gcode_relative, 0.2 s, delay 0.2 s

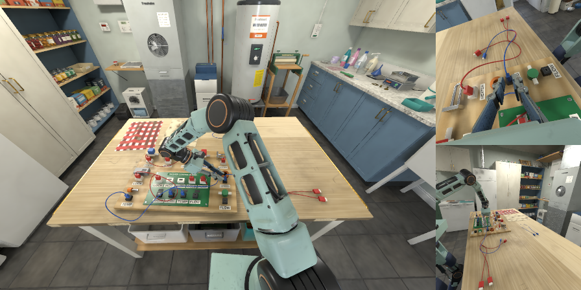R 432 159 74, 1 -76 -65, -100 -2 0, 21. Base. Camera 3 140 674, 73 5 -68, 6 -100 0

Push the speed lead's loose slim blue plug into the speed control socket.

G91 G1 X4.1 Y-5.9 Z35.9 A7.2 B-1.5 C-0.5 S20.9
